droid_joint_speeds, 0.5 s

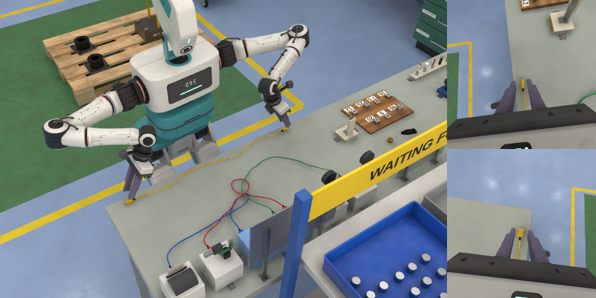R joints 121 73 -121 139 -96 105 -24, 292 -386 57, -3 -42 -91, -100 6 0, 34. L joints 115 60 -116 132 86 -101 155, 341 341 57, 2 42 -91, 100 -6 0, 30. Torso joints 311. Base. Camera 1410 -738 1412, -57 40 -71, 59 81 -1

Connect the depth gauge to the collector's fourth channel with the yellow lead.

[-0.22, -0.03, -0.10, -0.02, -0.25, -0.17, 0.07, 0.74, -0.20, -0.03, -0.09, -0.02, -0.22, 0.14, 0.07, 0.76, 0.000, 0.000, 0.000, 0.000]
